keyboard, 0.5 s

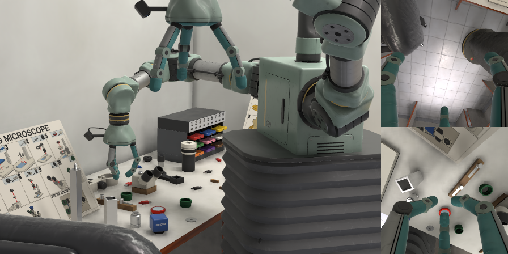R -200 510 1728, 2 100 -1, 43 0 90, 28, tips 0 -22 147, 19 11 146, -19 11 146. L 6 132 1007, 1 100 0, -24 0 97, 142, tips 0 82 147, 71 -41 147, -71 -41 147. Base. Camera 638, 0 21 98, 100 -2 0

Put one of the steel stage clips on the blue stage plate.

R> a2 f25 w32 q20 j1
